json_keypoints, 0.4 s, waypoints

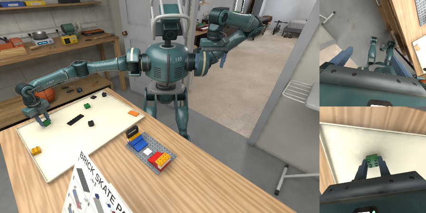R 373 -697 25, -1 1 -100, -93 38 1, 31. L 296 192 321, 0 0 -100, 0 -100 0, 110. Base. Camera 1036 -52 626, -80 0 -60, 0 100 0
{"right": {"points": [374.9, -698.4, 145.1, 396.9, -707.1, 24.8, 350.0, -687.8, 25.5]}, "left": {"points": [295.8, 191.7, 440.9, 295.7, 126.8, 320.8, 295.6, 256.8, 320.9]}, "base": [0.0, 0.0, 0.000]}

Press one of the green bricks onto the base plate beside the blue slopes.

{"right": {"points": [378.4, -681.7, 166.5, 386.5, -684.3, 46.4, 367.3, -677.2, 46.7]}, "left": {"points": [295.7, 191.8, 440.8, 295.7, 126.8, 320.8, 295.6, 256.8, 320.8]}, "base": [0.2, 0.1, 0.000]}
